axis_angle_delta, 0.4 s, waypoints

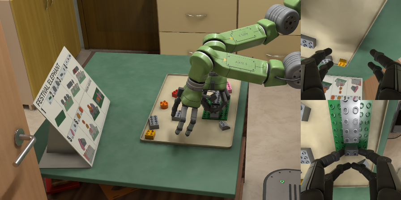R 433 136 810, -1 6 -100, -100 -1 1, 29, tips 18 -21 146, 18 24 146, -18 7 141, -18 -7 141. L 533 283 839, 33 11 -94, -32 95 0, 91, tips 18 53 147, 18 -53 147, -18 -53 147, -18 53 147. Base. Camera 264 1584 1762, 23 -82 -53, -97 -23 -7

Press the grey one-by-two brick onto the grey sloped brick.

right position: -0.1 -0.8 1.8; rotation: -0.26 -0.44 0.86 0.8; gripper: 4.8; thumb: 0.0 -1.1 0.0; index: 0.0 0.9 0.0; middle: 0.0 1.9 0.4; ring: 0.0 -1.9 0.4
left position: 1.7 -1.0 -0.3; rotation: -0.40 0.83 0.40 0.5; gripper: 9.1; thumb: 0.0 0.0 0.0; index: 0.0 0.0 0.0; middle: 0.0 0.0 0.0; ring: 0.0 0.0 0.0
base: 0.0 0.0 0.0
